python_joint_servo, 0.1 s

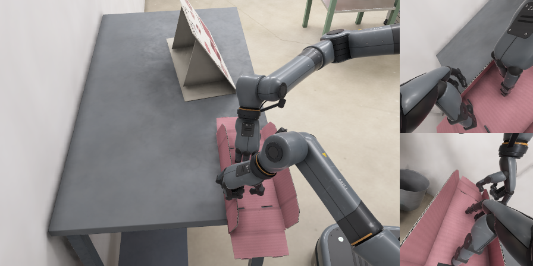R joints 52 38 -51 92 84 -65 -34, 575 -5 14, 1 1 -100, 7 100 1, 70, tips 14 -12 122, 29 104 124, 6 44 73, -13 40 66. L joints 38 41 -40 109 34 -86 50, 600 130 51, -10 0 -99, -99 5 10, 27, tips 17 -15 108, 26 -73 107, 6 -44 75, -13 -40 67. Torso joints 630. Base. Camera 628 674 845, 9 -68 -72, -99 -10 -3
right.servo_j([0.915, 0.662, -0.885, 1.614, 1.468, -1.133, -0.599])
right.gripper.move(0.070)
right.move_thumb(0.014, -0.012, 0.122)
right.move_index(0.029, 0.104, 0.124)
right.move_middle(0.006, 0.044, 0.073)
right.move_ring(-0.013, 0.040, 0.066)
left.servo_j([0.666, 0.714, -0.697, 1.894, 0.590, -1.493, 0.879])
left.gripper.move(0.027)
left.move_thumb(0.017, -0.015, 0.108)
left.move_index(0.026, -0.073, 0.107)
left.move_middle(0.006, -0.044, 0.075)
left.move_ring(-0.013, -0.040, 0.067)
torso.move(0.630)
base.move(0.000, 0.000, 0.000)

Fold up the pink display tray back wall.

right.servo_j([0.903, 0.655, -0.896, 1.595, 1.460, -1.120, -0.605])
right.gripper.move(0.055)
right.move_thumb(0.017, -0.009, 0.123)
right.move_index(0.029, 0.101, 0.125)
right.move_ring(-0.013, 0.040, 0.065)
left.servo_j([0.659, 0.712, -0.704, 1.893, 0.588, -1.492, 0.881])
left.gripper.move(0.026)
left.move_index(0.026, -0.073, 0.108)
left.move_middle(0.006, -0.044, 0.074)
torso.move(0.629)
base.move(0.000, 0.000, 0.001)
